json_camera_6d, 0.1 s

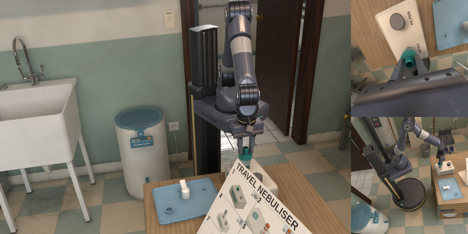R 261 123 1191, 7 88 47, -98 16 -15, 32. Base. Camera 834, -7 -88 -47
{"arm": {"position": [0.261, 0.123, 1.191], "rotation": [0.205, 0.444, -0.872, -0.976, 0.160, -0.148], "gripper": 0.032}, "base": [0.000, 0.000, 0.000]}

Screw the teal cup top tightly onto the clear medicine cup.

{"arm": {"position": [0.260, 0.123, 1.191], "rotation": [0.306, 0.425, -0.852, -0.949, 0.205, -0.238], "gripper": 0.032}, "base": [0.000, 0.000, 0.000]}
